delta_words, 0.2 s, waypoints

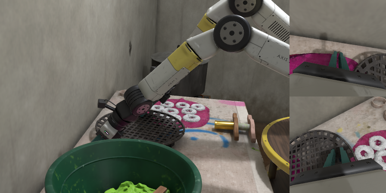R 15 550 1358, -50 83 25, 44 0 90, 21. L -170 581 1077, -63 77 15, 24 1 97, 10. Camera 600, 1 33 94, 100 -4 0

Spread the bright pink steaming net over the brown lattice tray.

R right 0 L right 3 down 10 away 1 tipright 1 close 4
